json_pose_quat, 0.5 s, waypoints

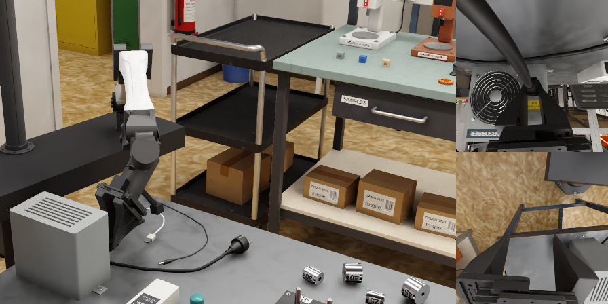R 257 -464 182, -3 1 -100, 2 100 1, 75. L 479 -135 54, 10 -76 -64, 98 17 -6, 18. Camera 1423 -945 793, -57 72 -40, 77 63 4
{"right": {"position": [0.257, -0.464, 0.182], "rotation": [0.013, -0.011, -1.000, -0.006], "gripper": 0.075}, "left": {"position": [0.479, -0.135, 0.054], "rotation": [0.308, 0.572, 0.701, -0.294], "gripper": 0.018}}

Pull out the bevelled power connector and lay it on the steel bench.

{"left": {"position": [0.472, -0.075, 0.041], "rotation": [0.221, 0.531, 0.766, -0.287], "gripper": 0.008}}
